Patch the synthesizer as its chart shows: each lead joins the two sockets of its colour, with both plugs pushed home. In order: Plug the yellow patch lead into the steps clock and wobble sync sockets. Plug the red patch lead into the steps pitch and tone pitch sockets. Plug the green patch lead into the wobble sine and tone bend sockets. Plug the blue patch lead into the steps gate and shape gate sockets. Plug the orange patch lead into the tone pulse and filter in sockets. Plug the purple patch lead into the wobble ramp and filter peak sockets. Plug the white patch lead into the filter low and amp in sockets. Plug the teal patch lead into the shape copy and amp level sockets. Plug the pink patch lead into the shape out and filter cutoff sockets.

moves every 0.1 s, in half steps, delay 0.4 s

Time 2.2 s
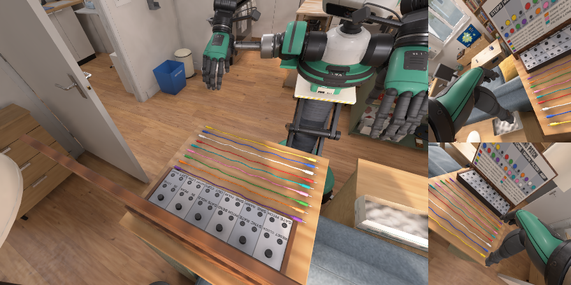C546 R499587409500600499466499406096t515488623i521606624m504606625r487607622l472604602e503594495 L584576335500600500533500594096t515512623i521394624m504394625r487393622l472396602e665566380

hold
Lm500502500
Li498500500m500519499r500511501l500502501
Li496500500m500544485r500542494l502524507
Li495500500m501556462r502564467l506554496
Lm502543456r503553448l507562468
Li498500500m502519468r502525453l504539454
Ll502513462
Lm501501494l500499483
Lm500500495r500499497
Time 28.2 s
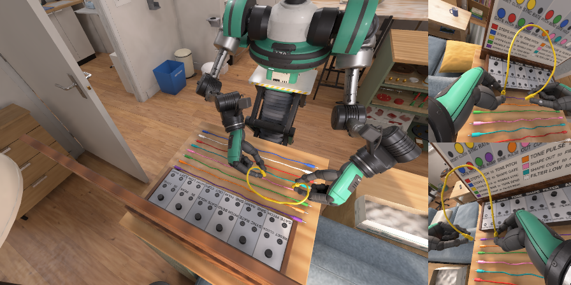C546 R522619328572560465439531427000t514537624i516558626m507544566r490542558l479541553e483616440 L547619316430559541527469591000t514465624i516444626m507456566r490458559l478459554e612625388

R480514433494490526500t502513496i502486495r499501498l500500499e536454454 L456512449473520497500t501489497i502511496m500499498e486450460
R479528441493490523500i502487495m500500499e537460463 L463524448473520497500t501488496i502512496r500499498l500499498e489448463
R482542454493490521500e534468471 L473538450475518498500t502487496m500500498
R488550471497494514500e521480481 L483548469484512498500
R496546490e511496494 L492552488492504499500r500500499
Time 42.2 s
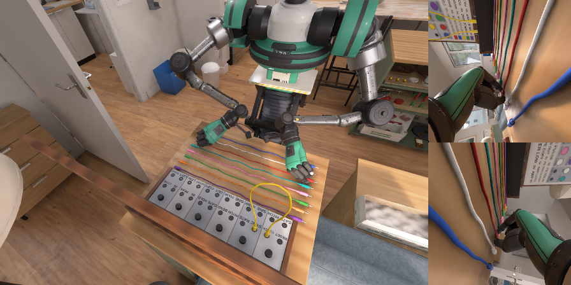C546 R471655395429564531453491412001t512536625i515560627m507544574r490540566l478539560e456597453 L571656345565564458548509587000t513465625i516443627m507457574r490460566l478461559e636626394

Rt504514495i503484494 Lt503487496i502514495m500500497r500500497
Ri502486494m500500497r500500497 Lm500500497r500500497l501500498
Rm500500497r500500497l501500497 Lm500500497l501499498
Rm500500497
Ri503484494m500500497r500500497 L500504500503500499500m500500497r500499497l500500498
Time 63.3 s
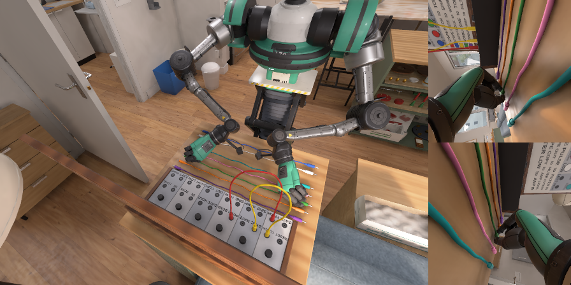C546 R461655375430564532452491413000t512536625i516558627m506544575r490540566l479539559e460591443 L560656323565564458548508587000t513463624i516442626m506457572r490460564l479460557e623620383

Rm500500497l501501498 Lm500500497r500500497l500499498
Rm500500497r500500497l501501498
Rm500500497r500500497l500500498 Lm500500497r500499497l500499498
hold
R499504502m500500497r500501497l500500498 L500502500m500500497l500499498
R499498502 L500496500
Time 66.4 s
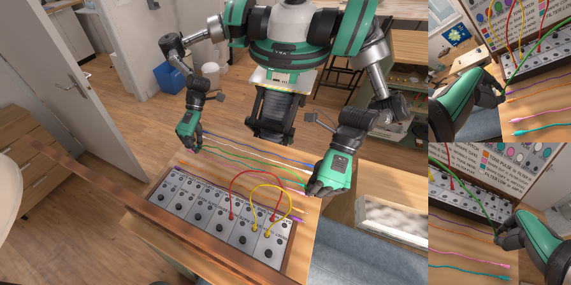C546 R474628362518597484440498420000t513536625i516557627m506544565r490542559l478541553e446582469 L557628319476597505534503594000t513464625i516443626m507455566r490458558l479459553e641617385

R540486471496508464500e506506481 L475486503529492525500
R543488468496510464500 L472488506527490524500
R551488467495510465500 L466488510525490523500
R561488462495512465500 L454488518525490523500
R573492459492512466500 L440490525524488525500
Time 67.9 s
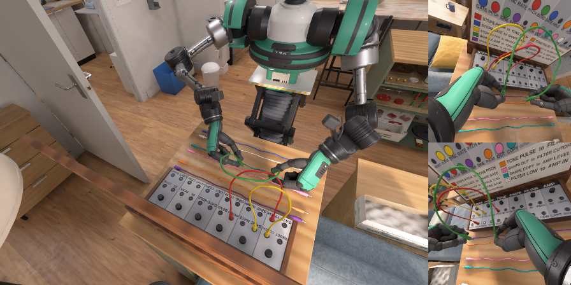C546 R507619340574557464439534429000t513536625i517556626m506544566r490542559l478541553e454591454 L533619326428557540524467591000t513464625i516443626m507455566r490459559l479459553e623624387

R483500469494488508500 L491498481489514495500
R472498452494482515500 L486498471484520496500
R466498441492478518500 L483498463478524495500t501492497
R466498436490476520500 L479502461476526495500
R467498439489476521500t502510497i501491497m500500499r500500499 L480506464476526495500t501491497i501507498r500499499
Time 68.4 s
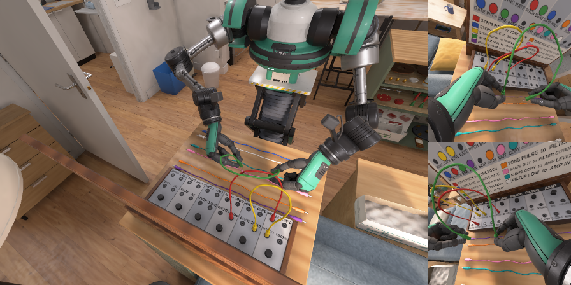C546 R506619338574558465440532426000t513536625i517556626m506544566r490542559l478541553e454591453 L533618325430559541527469591000t513464625i516443626m507455566r490459559l479459553e622624386

R467502439489476521500t502512496i501489496l501500499 L480512466476526495500t502491498i501510497m500500499r500499498l500499499
R467510439492476520500t502513496i501488496m500501498r500500498l501500498 L480516466476526495500t503490497i502511496m500500498l500499498
R471522440492478520500t503514496i502487496m500501498r500501498l500501498 L480522466476526495500t503489497i502513496r499499498
R475532446490480520500t503515496i502485495m500501498 L483530469476524495500t502487496i502514495m500500498
R486544466492486514500r500501499 L487542479482516497500l500500499
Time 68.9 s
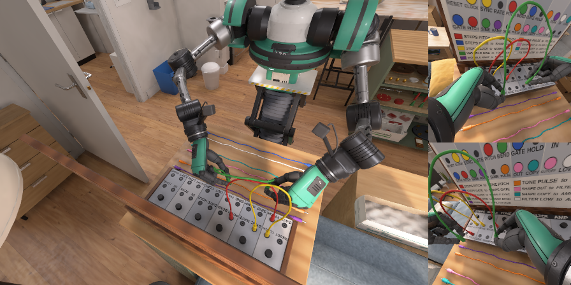C546 R497619322569569476454516413000t513536624i517556626m506544566r490542559l478541553e460589441 L528620315444570543547485587000t513463624i516442626m507455566r490458559l479459553e616616378

R495548487497494507500t503514495 L495550491490508498500r500500499
R498542499r500500499 L500542500
R501528503t503512496i502487495 L499528502
Rt503508498i502491497 L499514502t502488496i502511496
R500504500t502507498i501492497m500499501r500500501l501499501 L501506503t502492498i501508498
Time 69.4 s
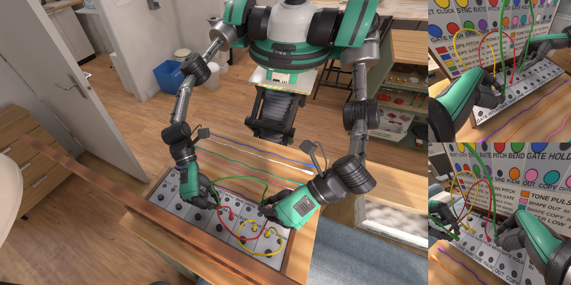C546 R490628310562577483469504405000t513537625i516556627m506545563r490543556l478542551e474588426 L524629307456580540564498577000t514463624i516444626m507455563r490457557l478458551e609610373

Rm500499502r500499502 Lt502493498i501506498m500500501r500500501l501500501
Rl501499502 Li501507498m500500502r500500502l501501502
Rm500500502
Lm500501502r500501502
L500500500
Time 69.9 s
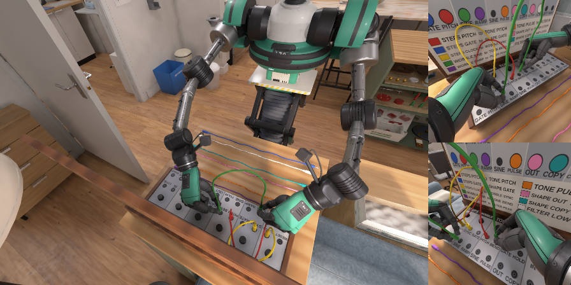C546 R490633310561577483469504405000t513536625i516556626m506544564r490543557l478541552e477590426 L524635308456581539564498576000t514464625i516443626m507455563r490457556l478458551e609612375

R502500501500500504500 L501502498499502502500
R505504504501498509500 L503504499500502504500
R503506503501498507500 L503506499
R502506501 L502508501
R500506500 L500508500t501492498i501508498l500500501
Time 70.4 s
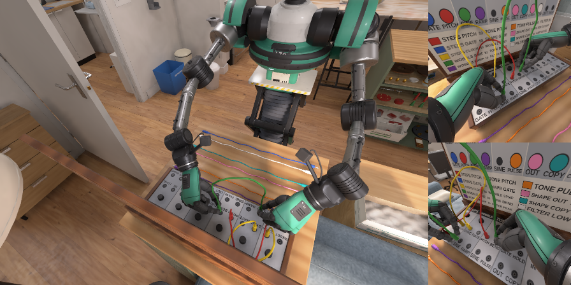C546 R490633310560578483469503405000t513536625i516556626m507544566r490542558l479541553e476590426 L524635307456581539565499576000t514464625i516443626m507456566r490458559l479459553e609612374

R500506500 L499510502t502491497i502509497r500500499
R500506500 L499508502t502489497i502511496m500500499r500499499l500499499
R502506501 L501508503t502488497i502512496m500499498r500499498
L502506501t502487496i502513496r500499498l500499498
Rt501510497r500500501 Lt502485495i502514495
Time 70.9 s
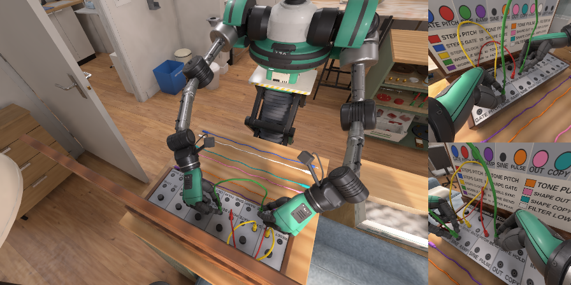C546 R490635311558580484469503405000t513536625i516556626m507544566r490542558l479541553e476591426 L524636307455580540565499576000t514464625i516443626m507456566r490458559l478460553e609612375

Rt502511496i502490497m500500499r499500500 Lm500500499
Rt502512496i502489497m500500498r500501499l500501499 Lr500499499
Rt502513496i502487496r500501498
Ri502486495m500500498r500501498l500501498
Rt501514495i502485494
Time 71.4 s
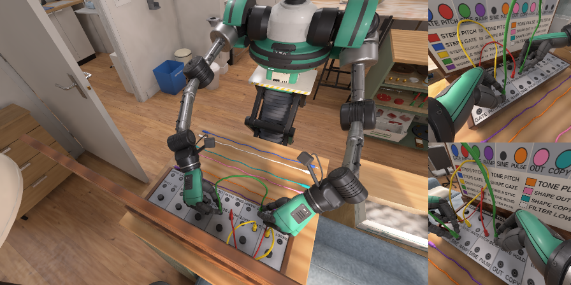C546 R491635311558580484469503405000t513536625i516556626m507544566r490542559l479541553e477591426 L524637307455580540565499576000t515463625i516444626m507455563r490457557l478458551e609612375

R500506500t502515495 L499508502
R500510500t502514495i502486495r500500499 L499510502
R500512500 L501512503
R500512500 L502514501
R500514500 L500516500
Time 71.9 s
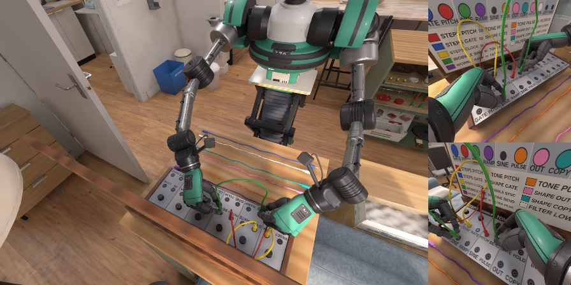C546 R490635311558580484469503405000t513537624i516556626m507545564r490543557l478542551e477591426 L524637307455580540565499576000t515463625i516444626m507454562r490457556l478458551e609612375

R501510498 L500516500
hold
hold
hold
hold
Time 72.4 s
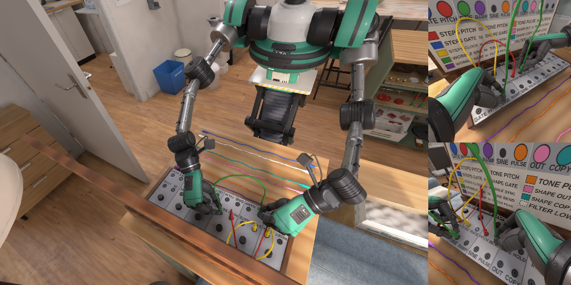C546 R490637311558580484469503405000t513537624i516556626m507545563r490543556l478542551e477591425 L524638307455580539565500576000t515463625i516444626m507454562r490457556l478458551e608612375

hold
R499504502494500493500t501508498i502492498 L502504501503500503500t501486495i502513495m499501501
R498498504490500487500t500501500i500499500 L504498502505500509500t501493497i501506497m499502504r500502503l500500501
R500492504491500490500t500499500i500501500e483506515 L502492501t501501499i500498499m499501507r500503507l500501504
R502488501t500498500e488496508 L501486503t501504500i500495500m500502511r500503508l501502505
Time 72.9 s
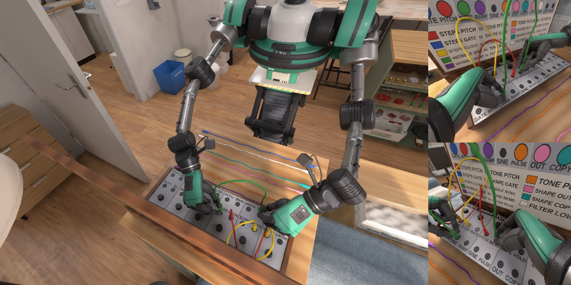C546 R490637311558580484469503405000t513537624i516556626m507545563r490543556l478542551e478591425 L524638307455580539565500576000t515463625i516444626m507454562r490457556l478458551e608612375

R504482500i500501499e495494502 L500484504t501504500i499495500m500501510
R506484500t501498500i500502500 L498488506m500501508r500500504l500500502
R504488500t501496500i499506499m500499503r500499502l500499501 L497490503m500500505l500500502
R500498500t501497500i499504500m500500504r500498506l501498505 Lm500500504
Rt501499500m500500504r500499505l500498504 Lm500499503l500500502
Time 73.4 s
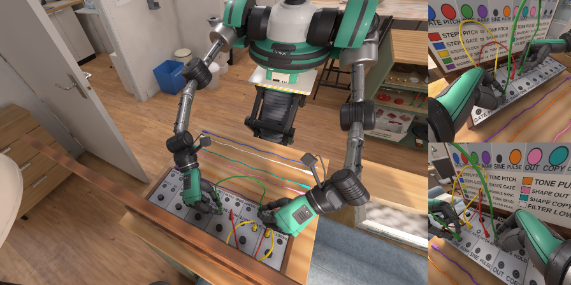C546 R490635311563575479469499405001t513535624i516558627m507545563r490543556l478542551e475593428 L524636307452577541565500576002t515466624i516441625m506456570r490460563l478460556e609613375

Rm500500507r500499503l501498506 L500500500l500500501
Rt501501500i500499499r500500502
Rr500500502l501500504 Ll501501501
Rm499500502r500500502l500500502 Lm500500499
Rt500504500i500496500m499500502r500499504 Lt500497500i501504500m500500498
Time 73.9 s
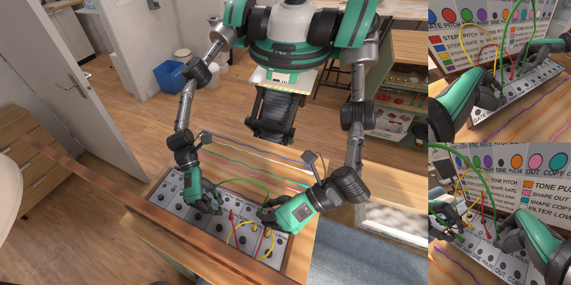C546 R491633311563575479469499405006t514532624i515563626m507544568r490541561l478540556e474592428 L524635308452577541565500576006t515468624i515438626m506456577r490460566l478460558e609613375

R497500501t500505500r500499503 L503500499502498501500t500495500i501505500m500501497
R497500501502502501500t500505500m500500501 L503502499i501505500
R499502502t500505500i500495500 L503502499t500496500i500505500
Rt500505500 Li500505500
R500502500t500501500 L502502501t500496499i500505499
R500504500t501504498i501496498 L500506500t501491498i502509497m500500497r500500497l500500498
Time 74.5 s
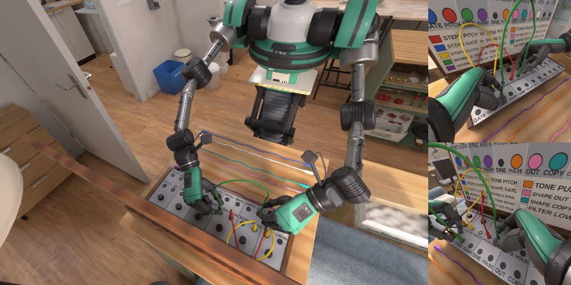C546 R491633311563575479470499405001t515535625i516559625m506544574r490540566l478539559e474592428 L524635308451577541565500576002t515466624i516441626m506456575r490460566l479461559e609613375

R500510500t501509497i502492497m500500497r500500498l501501498 L499512502i502509497
R500516500t501513495i502489495r500500497 L499516502t500490497m500500497l500500497
R500520500m500500497l501501497 L499520502i501508497m500500497r500500497
R500524500i501489496m500500497r500500497 L497526501m500500497l500499498
R501526498t500511496m500500497r500500497l500500498 L497528501m500500497l500499498
